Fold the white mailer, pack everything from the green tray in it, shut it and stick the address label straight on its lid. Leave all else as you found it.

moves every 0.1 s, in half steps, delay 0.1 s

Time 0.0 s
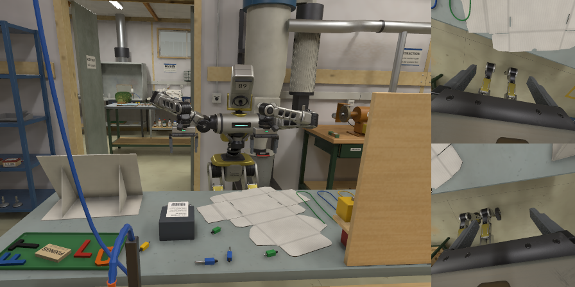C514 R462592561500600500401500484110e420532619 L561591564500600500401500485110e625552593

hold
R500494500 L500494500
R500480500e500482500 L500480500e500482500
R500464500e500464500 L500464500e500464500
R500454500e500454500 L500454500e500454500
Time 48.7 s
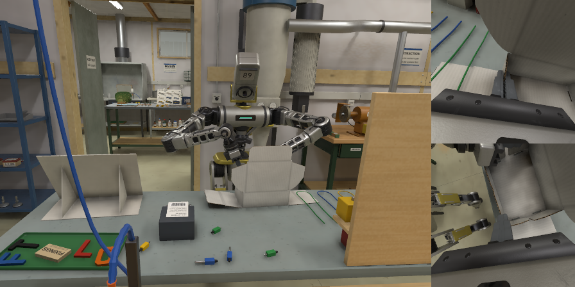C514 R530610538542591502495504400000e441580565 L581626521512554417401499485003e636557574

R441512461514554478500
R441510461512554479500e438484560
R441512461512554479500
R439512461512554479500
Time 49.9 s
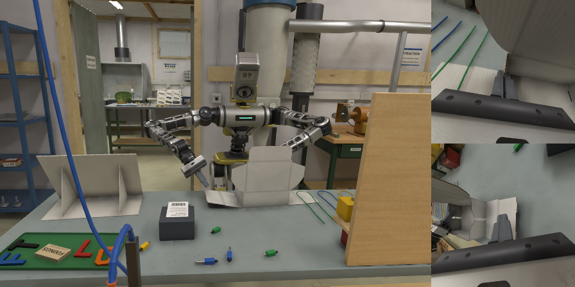C514 R490617513558569457419551473000e416568595 L581626521512554417401499485003e635557574

R473524482506524490500
R488532490504512495500
R500556494501506498500
R507580498
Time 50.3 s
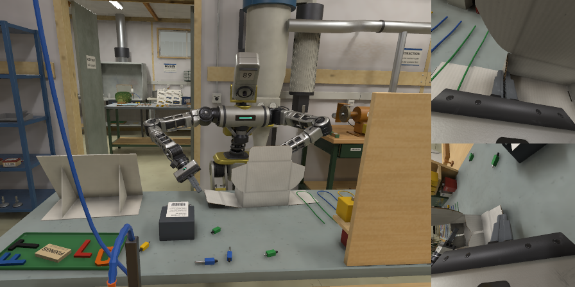C514 R485622510556567451419557487000e416569595 L581626521512554417401499485003e635557574

R529562503
R549524507
R549470507
R537430505500500500530
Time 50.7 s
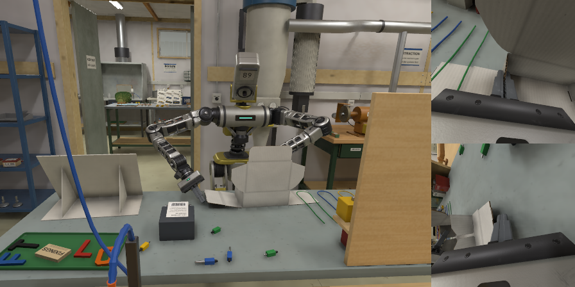C514 R492633511555567451419558488000e419576593 L581626521512554417401499485003e635557574

R531418503
R536428504500498500540
R543446505500500500532
R550456506e514508475
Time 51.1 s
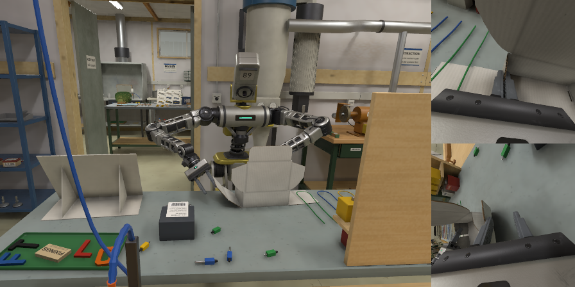C514 R498618512555567450419557487048e419573591 L582626521512554417401499485003e635557574

R567466507e524520463
R582470509
R562482508
R526494504
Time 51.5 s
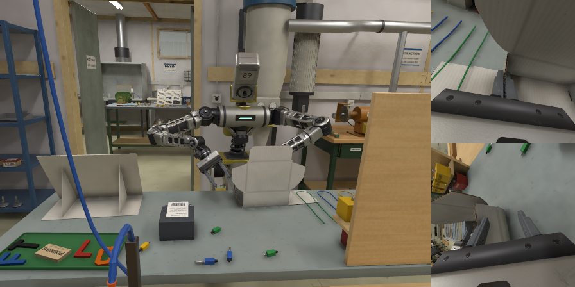C514 R514609514555567450419558487062e425579582 L582626521512554417401499485003e636557574

L500518500500500497500
hold
hold
R536502504
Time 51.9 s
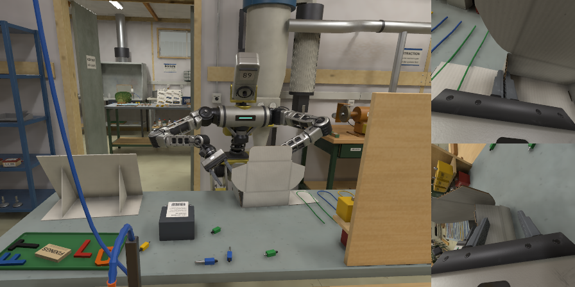C514 R515609514555567450419558488062e425579582 L582626521512554417401500485003e635557574

R572504508
R585518512
R573532510500500503500
R550536509500498516500
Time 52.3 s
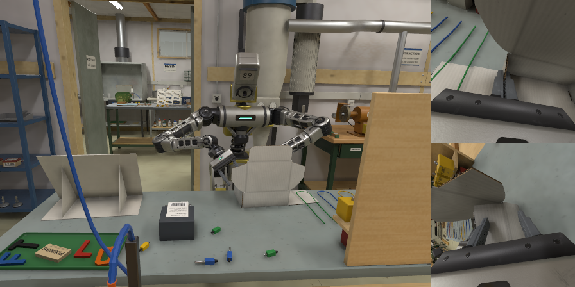C514 R528611516555567450419557488061e436589575 L582626521512554417401499485003e636557574

R530532505497498529500
R517530501496500536500
R510530501495500537500
R504530498495500537500
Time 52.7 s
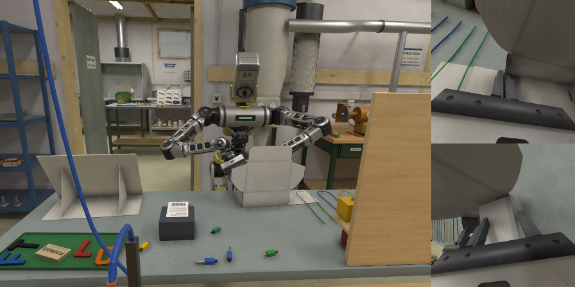C514 R534617517543574448410542486062e444592569 L581626521512554417401500485003e635557574

R501530498496500539500
R500526497496500539500
R498526499496500536481
R494530498496500533500
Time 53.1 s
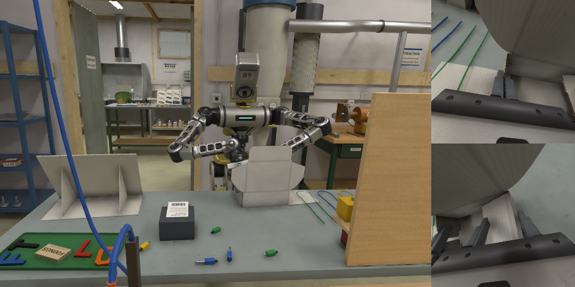C514 R535623517518581445402512485062e457592562 L581626521512554417401500485003e635557574

R488534498497500529475e524496487
R490536499500498516500
R492536501502498504476
R483528499
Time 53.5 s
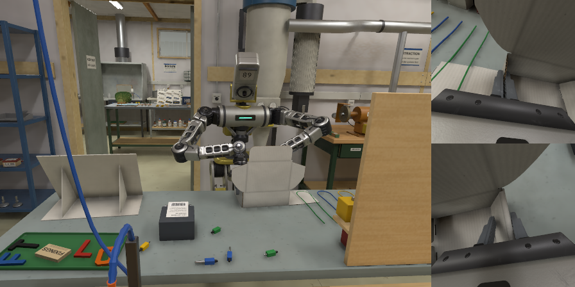C514 R532627517505581442401495485032e459591560 L582626521513554417401500485003e635557574

R480524499
R480522499504502501500
R483522499504504501490
R483522499504504501490
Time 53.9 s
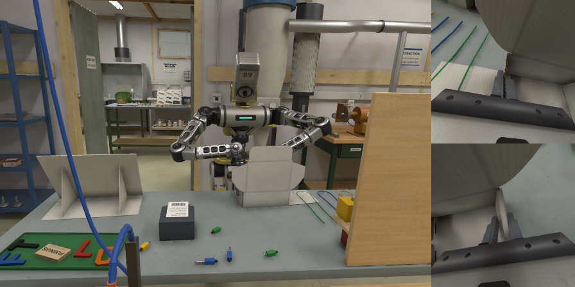C514 R531627517510581442401500483020e455591562 L582626521513554417401500485003e635557574

R481522497503504503491
R481522497505502504491
R484522497505502507491
R484522497
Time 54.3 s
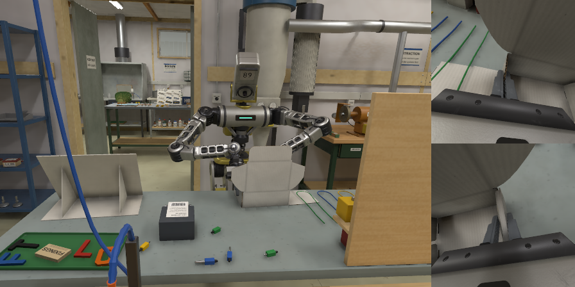C514 R530627517512581442401503483017e453592563 L581626521512554417401499485003e635557574

hold
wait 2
R484522497505502507515
R484522497505502507505
hold
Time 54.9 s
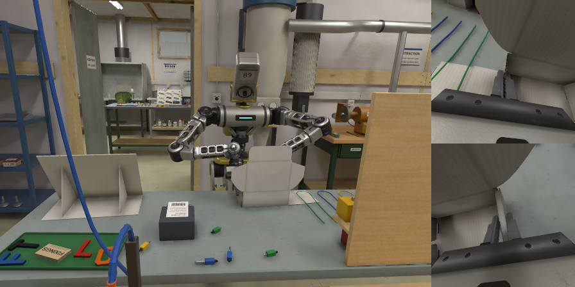C514 R529629517511582443401502484031e453592563 L581626521512554417401499485003e635557574

R491508495500502506500
R495510496501502508500
R503512497498502514500
R501510498498502514486
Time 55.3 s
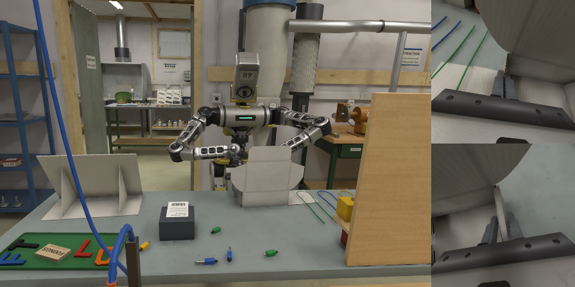C514 R530630517508582443401499484023e456592562 L581626521512554417401499486003e635557574

R493504496
hold
R494504498503502500500
R497504497502502494493
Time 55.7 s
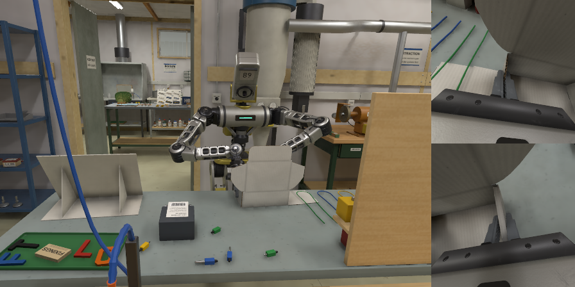C514 R529630517507581442401497484014e455592563 L581626521512554417401499486003e635557574

R494504498501502496494
R497502497501502498495
R495502496502500501495
hold
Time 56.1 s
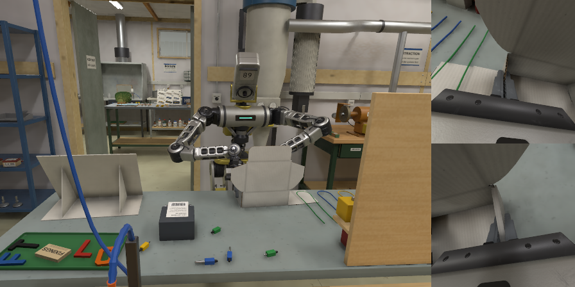C514 R529630517509582443401500484009e454592563 L581626521512554417401499485003e635557574

hold
R498506499
R501512498
R504516498
R506520500501502498506
R506526500
R506534500
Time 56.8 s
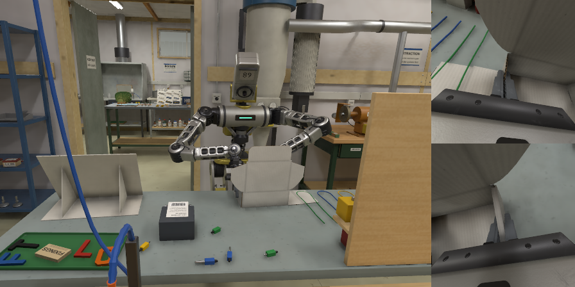C514 R529630517509582443401500485009e454593563 L581626521512554417401499486003e635557574

R506540500
R506544500503500500515
R506538500503500500510
hold
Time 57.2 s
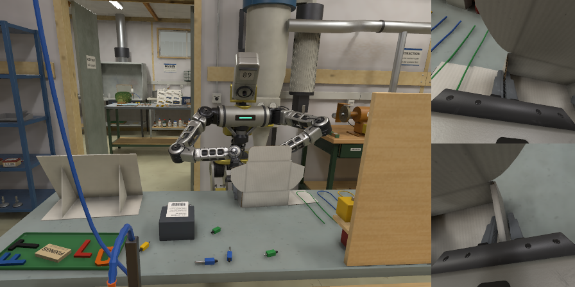C514 R529632517509582443401500484024e454593564 L581626521512554417401499486003e635557574

hold
hold
R504526495496502499500
hold
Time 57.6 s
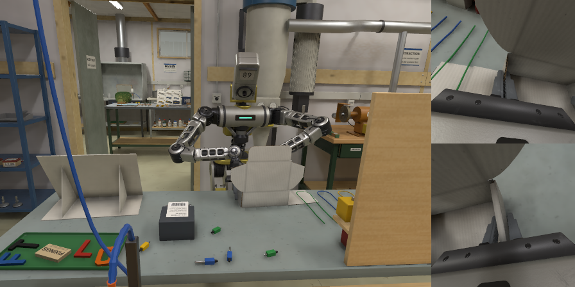C514 R529633517509583445401501484020e454593564 L581626521512554417401499486003e635557574

hold
R504502495 L504516501501500498490
R503480497e502490491
R504476495
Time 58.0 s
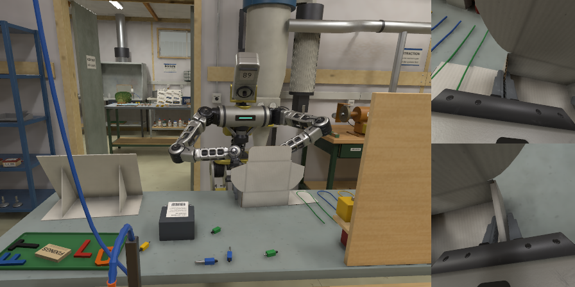C514 R530631517509583445401501484020e455593563 L581626521512554417401499486002e635557574

R501486496496500499480
R500498497497500500500
hold
R504498498498500499500
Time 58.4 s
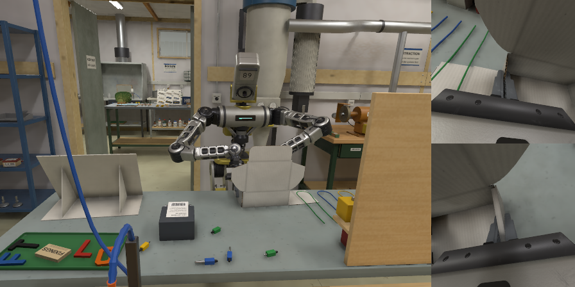C514 R529630517508582444401500485009e454592562 L581626521512555417401499485002e636557574

L503518500501500498528
hold
L502516501
hold
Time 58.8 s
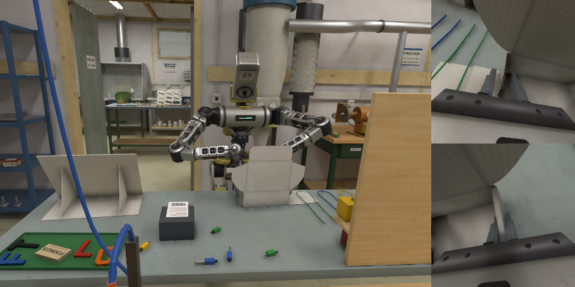C514 R529629517509582444401500484009e454592562 L581626520511556418401499486030e636557574

R503500500 L502506504497500497500
L505476522
Re502502501 L508442541e518468513
L509426542497498500500e523456517
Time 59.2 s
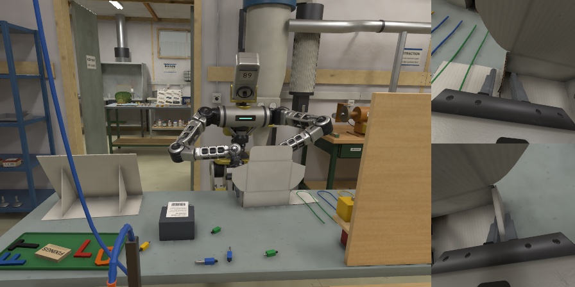C514 R530629516509582443401500484009e454592562 L582620525511555417401500486030e638554576

L510438535499498502470e521464518
L513462522502500504500
R500500500 L515484510505500507500
L520498504505502512500
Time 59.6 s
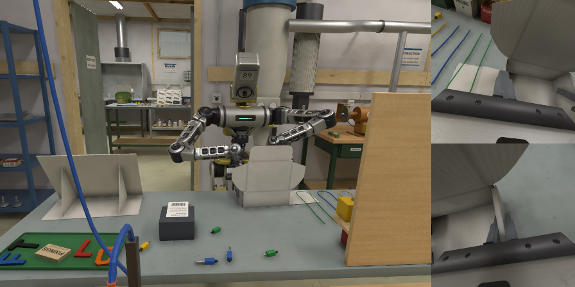C514 R530629516509582443401500485009e454592562 L584611531509557418401496486000e644548581

L530506499509504521500
L551516496516506534500
R497500500 L565524495521506547500
R483498499500500497500 L572528496523508551500
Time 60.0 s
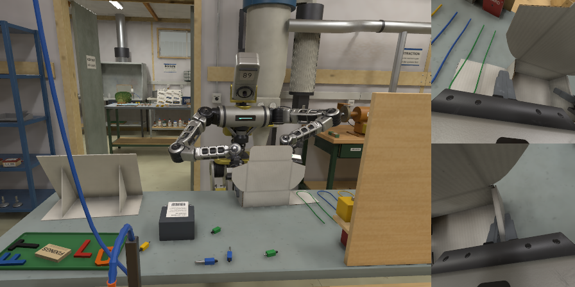C514 R529629516509582443401500485009e454592562 L594614530492565425404474488000e659549599

R465494494501500496500 L569526496523510551500e555514612
R456494494501500496500 L555522497518508544500e530512576
R456492494501500496500 L541520495511504533500e513506540
R456492494500500494500 L524526497507504519500e504512514
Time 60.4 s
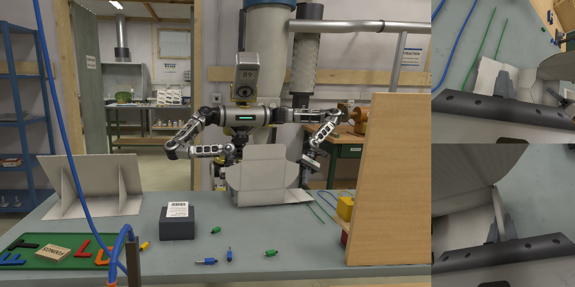C514 R521628515512582444401503484009e446589566 L607619529467568434416447487000e667551616

R454494492501500496500 L511536496504502511500e503526503
R457492492501500496500 L500560497
R461494493501502496500 L490580499502500501500
R475498495501502496500 L469556497
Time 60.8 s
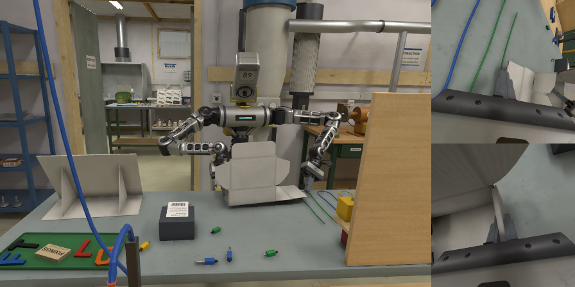C514 R512626514514582444401506485009e437585571 L607631529463567436419443487000e666559614

L450512494
R500506500499500504500 L451460493
R502512501499500507500 L464424493500500500530
R506512502498498506500 L467416496
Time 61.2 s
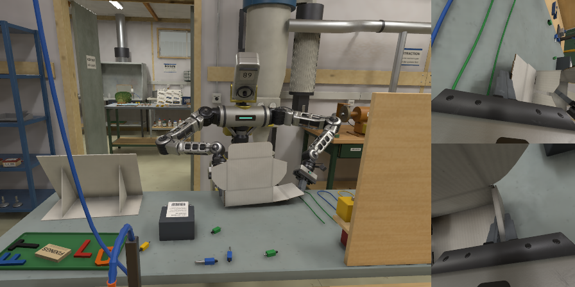C514 R510627513512582444401504485009e437585572 L599628527463567436419443487000e665561610

R509512502498498506500 L464430496500500500540
L457446492500500500532
L445458490
L428466489e474488444
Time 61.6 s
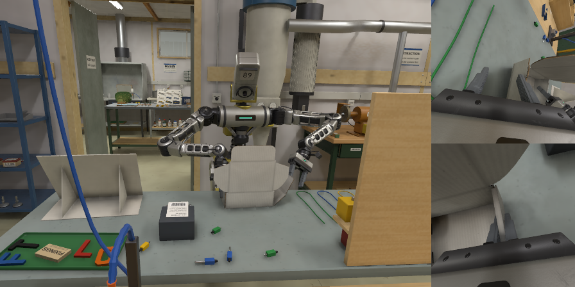C514 R511629513509582443401500486009e439587570 L591614526463567436419443487061e664556608

L418472488
R500500500 L446484493
L481496497
hold
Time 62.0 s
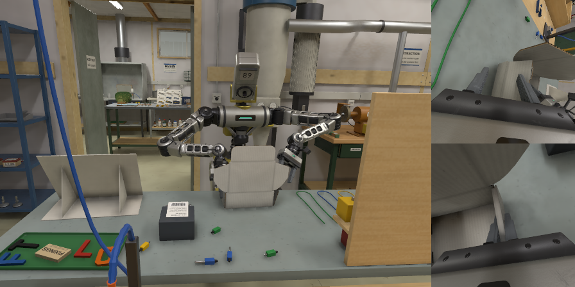C514 R511629514509582443401500485009e439587571 L578609524463567436419443487062e658555596

L500500500
hold
hold
R500498503
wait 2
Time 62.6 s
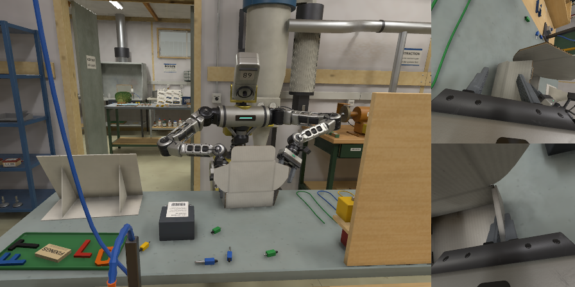C514 R511629514509582443401500485009e439587571 L578609524463567436419443487062e658555597

hold
L464500493
L429502487
L417518487
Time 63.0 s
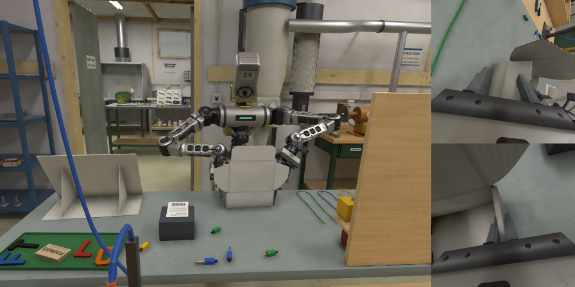C514 R511629514509582443401500485009e439587570 L573609523462567436419442487062e657555594

L427534490500500497500e447522442
L450536494503500484500e446508446
L471530497505502470500e445490451
L483528499504502464500e444484455
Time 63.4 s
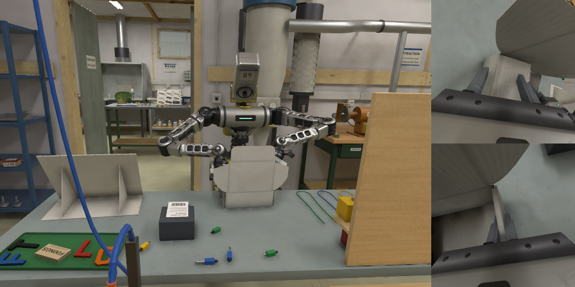C514 R511629514509582443401500485009e439587571 L559616521470572437413452486061e642558579

L490526499505500463500e441482458
L497528500507500461500e439482461
L500528500507500461500
L502526501507500464500
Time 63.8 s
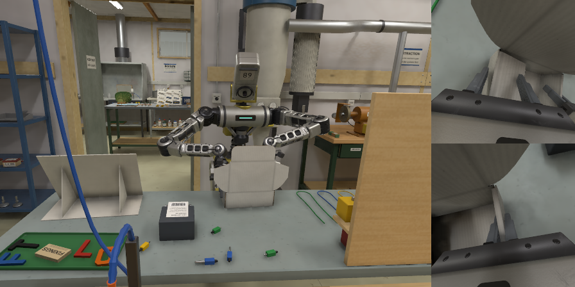C514 R511629514509582443401500485009e439587570 L558621521492580440404479485062e629555570

L503524500507500464481
L507528501506500465500
L512532502503500471469
L515532504503500484500
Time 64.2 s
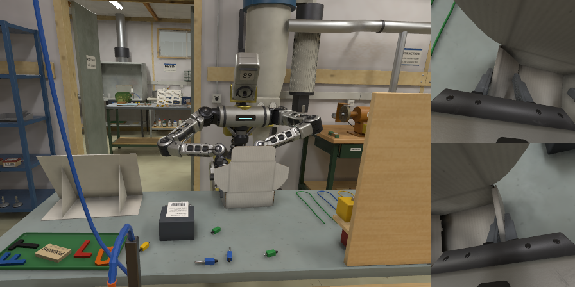C514 R511629514508582444401499485009e439587570 L559626521510582443401501484034e620554567

L515530504501500496490
L520522504500500500478e510504503
L526518506
L525518505503496500500
